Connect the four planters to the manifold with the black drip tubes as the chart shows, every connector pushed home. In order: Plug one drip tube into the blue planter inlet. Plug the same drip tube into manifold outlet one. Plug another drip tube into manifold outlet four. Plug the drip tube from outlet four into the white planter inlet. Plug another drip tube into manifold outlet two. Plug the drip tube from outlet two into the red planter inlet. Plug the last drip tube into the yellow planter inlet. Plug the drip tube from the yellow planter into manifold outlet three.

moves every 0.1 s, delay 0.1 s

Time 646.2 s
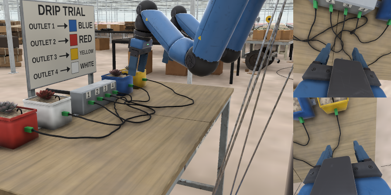C515 R525553620481597512541496591070e583534560 L489553534483598511541497591070e539531469

hold
hold
hold
hold
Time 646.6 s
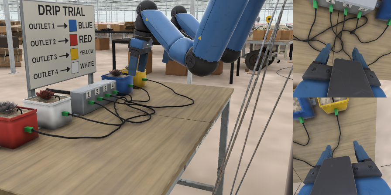C515 R525553620481597512541496591070e583534560 L489553534483598511541497591070e539531469

hold
hold
hold
hold
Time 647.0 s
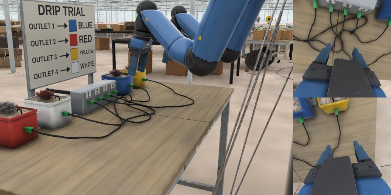C515 R525553620481597512541496591070e583534560 L489553534483598511541497591070e539531469

done
